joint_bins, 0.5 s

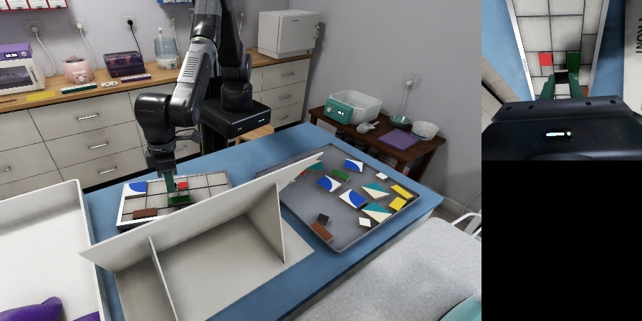R joints 50 54 65 0 61 62, 401 -512 64, 0 0 -100, 92 -38 0, 26. Torso joints 495. Base. Camera 944 -712 541, -62 52 -58, 64 77 1

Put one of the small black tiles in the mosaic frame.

149 173 38 128 173 119 38 128 128 128 128
